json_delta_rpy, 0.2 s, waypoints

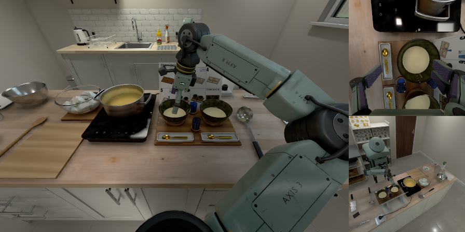R 687 -4 159, 13 21 -97, 99 -6 12, 112. Base. Head 0 40. Camera 241 0 458, 77 0 -64, 0 -100 0

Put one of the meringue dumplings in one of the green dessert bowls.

{"arm": {"position": {"x": 15.5, "y": 35.9, "z": 5.9}, "rotation": {"roll": 2.0, "pitch": 0.5, "yaw": -10.0}}}
